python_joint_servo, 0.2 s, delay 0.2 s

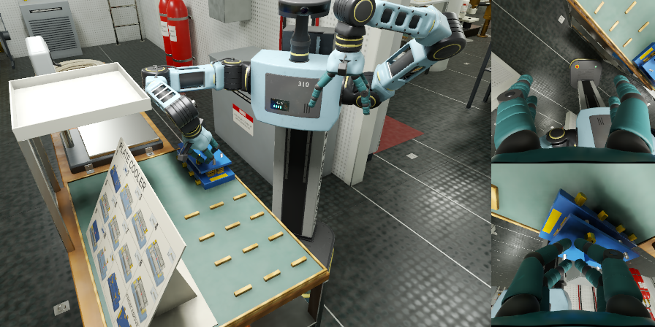R joints 97 51 -90 101 -62 109 -30, 379 -207 112, -46 3 -89, -9 -100 1, 3, tips 18 -10 131, 19 9 131, -19 10 132, -19 -10 131. L joints 157 39 -118 97 -40 104 -39, 370 176 341, 0 0 -100, 0 -100 0, 112, tips 19 66 131, 19 -66 131, -19 -66 131, -19 66 131. Torso joints 625. Base. Camera 1203 236 710, -77 -29 -56, -34 94 -2
right.servo_j([1.686, 0.884, -1.578, 1.759, -1.079, 1.900, -0.521])
right.gripper.move(0.003)
right.move_thumb(0.018, -0.010, 0.131)
right.move_index(0.019, 0.009, 0.131)
right.move_middle(-0.019, 0.010, 0.132)
right.move_ring(-0.019, -0.010, 0.131)
left.servo_j([2.735, 0.681, -2.062, 1.686, -0.695, 1.812, -0.684])
left.gripper.move(0.112)
left.move_thumb(0.019, 0.066, 0.131)
left.move_index(0.019, -0.066, 0.131)
left.move_middle(-0.019, -0.066, 0.131)
left.move_ring(-0.019, 0.066, 0.131)
torso.move(0.625)
base.move(0.000, 0.000, 0.000)

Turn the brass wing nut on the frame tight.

right.servo_j([1.718, 1.005, -1.624, 1.765, -1.114, 1.927, -0.646])
right.gripper.move(0.002)
right.move_thumb(0.019, -0.010, 0.131)
right.move_index(0.019, 0.008, 0.130)
left.servo_j([2.737, 0.688, -2.063, 1.700, -0.695, 1.806, -0.678])
torso.move(0.628)
